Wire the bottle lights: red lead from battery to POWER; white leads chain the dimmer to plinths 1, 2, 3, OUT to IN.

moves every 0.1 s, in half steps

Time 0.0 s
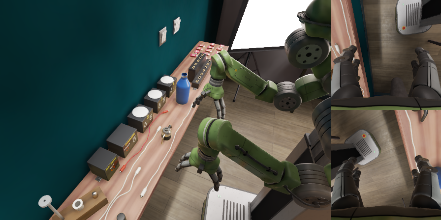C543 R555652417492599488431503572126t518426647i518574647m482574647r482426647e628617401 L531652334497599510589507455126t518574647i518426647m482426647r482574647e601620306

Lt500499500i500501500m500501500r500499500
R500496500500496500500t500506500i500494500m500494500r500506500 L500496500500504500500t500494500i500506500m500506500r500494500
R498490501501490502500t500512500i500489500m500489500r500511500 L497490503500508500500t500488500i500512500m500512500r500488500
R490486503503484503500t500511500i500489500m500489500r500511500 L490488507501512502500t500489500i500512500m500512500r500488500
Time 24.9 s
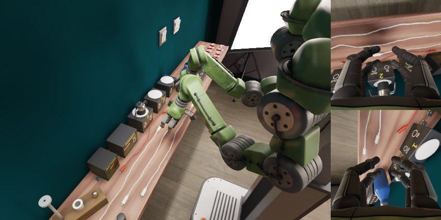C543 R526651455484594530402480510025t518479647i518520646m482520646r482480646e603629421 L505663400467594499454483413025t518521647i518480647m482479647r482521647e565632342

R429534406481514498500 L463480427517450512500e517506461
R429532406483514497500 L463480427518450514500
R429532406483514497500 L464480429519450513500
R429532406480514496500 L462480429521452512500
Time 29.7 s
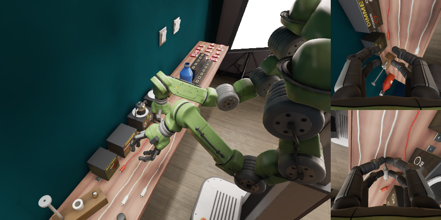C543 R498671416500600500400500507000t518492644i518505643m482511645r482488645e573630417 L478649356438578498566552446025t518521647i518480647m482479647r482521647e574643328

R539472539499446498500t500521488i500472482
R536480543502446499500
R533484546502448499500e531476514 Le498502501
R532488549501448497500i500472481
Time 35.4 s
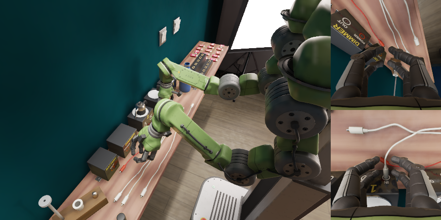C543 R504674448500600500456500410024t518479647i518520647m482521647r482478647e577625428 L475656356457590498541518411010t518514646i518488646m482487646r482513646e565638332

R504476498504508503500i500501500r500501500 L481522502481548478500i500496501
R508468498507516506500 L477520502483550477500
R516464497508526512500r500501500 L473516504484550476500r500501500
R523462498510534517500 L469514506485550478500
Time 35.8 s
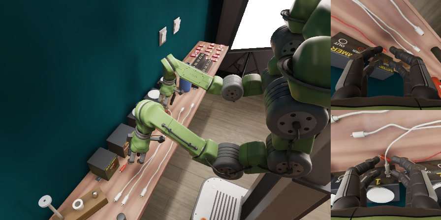C543 R505667448494600505443501418025t518479647i518520647m482521647r482479647e580625426 L470660356474596499507501400014t518515647i518485647m482486646r482514646e555633335

R536466501511540519500 L468514507488550479500
R543472502512544521500 L466516507491550480500
R548478504511546523500 L468520507493548481500
R549484505508546527500 L470524503495546480500
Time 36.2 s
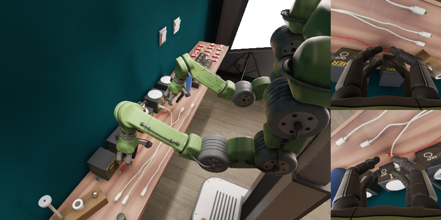C543 R514661449480596518419495441025t518479647i518520647m482521647r482479647e594631422 L463665358489599499471496404014t518515647i518485647m482486646r482515646e542627338

R551484509507544528500 L477528502497540484500
R551482509505544529500 L486530502498534487500
R549480510504544531500e538516491 L491530500500526491500e479482503
R547478511504542531500 L495526498501518493500
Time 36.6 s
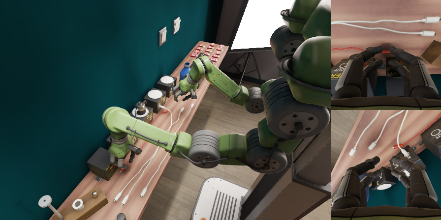C543 R524657451467590530408476470025t518479647i518520647m482521647r482479647e609637419 L459672358499600500449500414014t518515647i518485647m482486646r482515646e534623339

R544476513503542534500 L499514498501510497500
R541476512499540536500
R534476511499536536500
R528480511498532532500 L503498501
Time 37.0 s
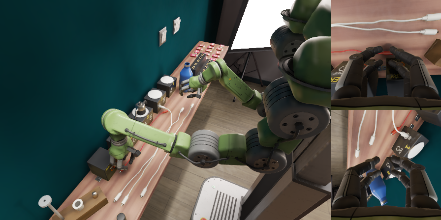C543 R532652454455579541412452496025t518479647i518520647m482521647r482479647e623642416 L459673358500600500447500415014t518515647i518485647m482486646r482515646e533622339

R520484508498528528500
R513490505499524525500
R508494503499518521500
R505496502496512515500
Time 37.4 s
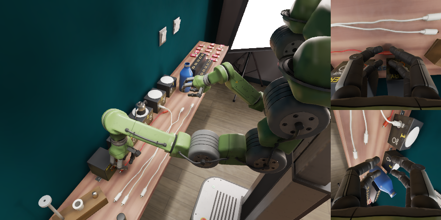C543 R534650455449572547422438510025t518479647i518520647m482521647r482479647e631643415 L459673358500600500447500415014t518515647i518485647m482486646r482515646e533622339

R504498500497506508500
hold
hold
hold
L502512499
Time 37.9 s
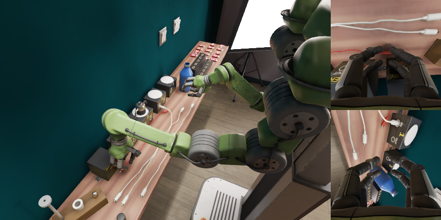C543 R534649455448571548424436512025t518479647i518520647m482521647r482479647e633643415 L459673358500600500447500415014t518515647i518485647m482486646r482515646e533622339

L502524499
L502530499
L502532499
L502528499
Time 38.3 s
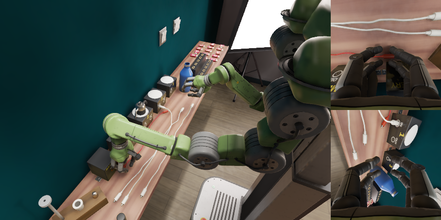C543 R534649455448571548424436512025t518479647i518520647m482521647r482479647e632643415 L459679358500600500447500415014t518515647i518485647m482486646r482515646e534625339

L504520498500500500500
L511510495
L517502490
L526498485
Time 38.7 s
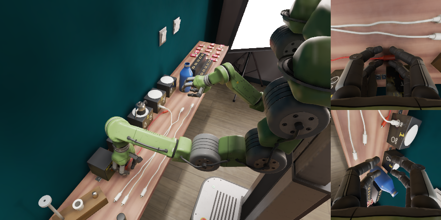C543 R534649455448571548424436512025t518479647i518520647m482521647r482479647e633643415 L461682357500600500447500415014t518515647i518485647m482486646r482515646e535627338

L529498482
L527498483
L521496488500498500500t500503500i500497500m500496500r500503500
L513486494500490500500t500506500i500494500m500494500r500506500
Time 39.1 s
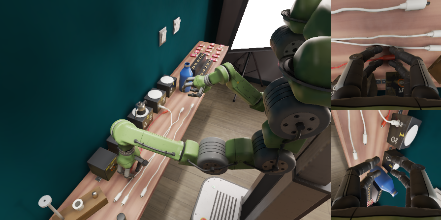C543 R534649455448571548424436512025t518479647i518520647m482521647r482479647e632643415 L466682354500600500447500415015t518516647i518485647m482485646r482515646e541628336

L506478499500478500500t500505500i500495500
L506474504501464502500
L507476506502454504500
L506482504504448503500
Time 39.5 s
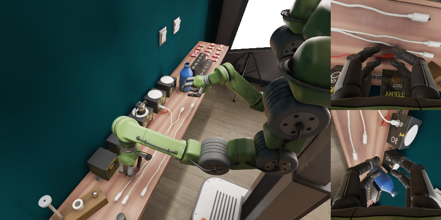C543 R534649455448571548424436512025t518479647i518520647m482521647r482479647e632643415 L467677354498600501470500405025t518520647i518480647m482480646r482520646e542628336

L506486504505444502500
L505488506505444502500
L505490506503446501500
L503492505503446501500
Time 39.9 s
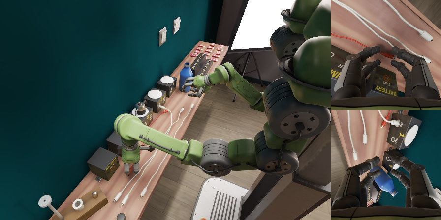C543 R534649455448571548424436512025t518479647i518520647m482521647r482479647e632643415 L468675355496600503511503401025t518520647i518480647m482480646r482520646e543630336

L501492506505446502500
L503494505507446501500
L502494504507446501500
L499496503505446502500
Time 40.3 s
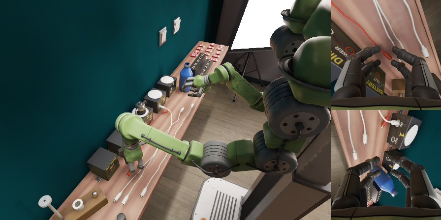C543 R534649455448571548424436512025t518479647i518520647m482521647r482479647e632643415 L468673357493600505550507413025t518520647i518480647m482480646r482520646e544632336

L499498503505446502500
L499498503507450501500
L499498503507456501500
L501498502504466500500
